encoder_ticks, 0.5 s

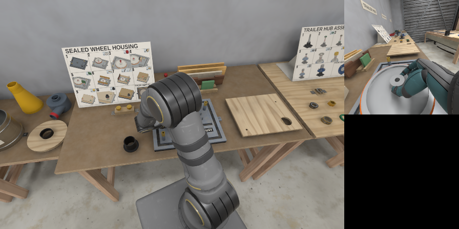R joints -11 29 1 124 106 -65 34, 442 -107 880, 63 -46 -63, -59 -81 0, 18, tips 12 19 104, 12 60 105, 5 38 53. Torso joints 516. Base. Camera 9 127 1483, 57 -26 -78, -41 -91 0
1923,2380,2062,3457,3260,1308,2436,18,12,19,104,12,60,105,5,38,53,516,0,0,2048

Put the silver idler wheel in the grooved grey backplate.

1919,2435,2059,3446,3240,1321,2484,3,15,36,99,15,43,101,5,38,52,517,0,0,2048
